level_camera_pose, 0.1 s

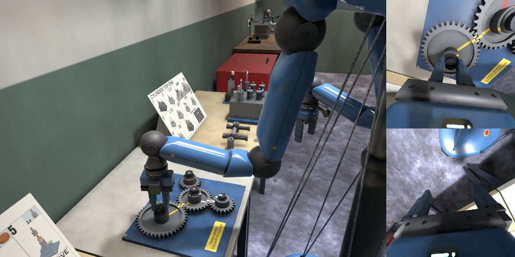R 461 589 1123, 0 100 0, -76 0 -65, 94. L -127 616 727, 0 100 0, 99 0 -10, 29. Base. Camera 697, -2 43 90, 100 4 0
R615647531500600500424500435094 L468654432500600500599500490029 B500500500

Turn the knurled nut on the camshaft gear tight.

L468654432500600500582500443019
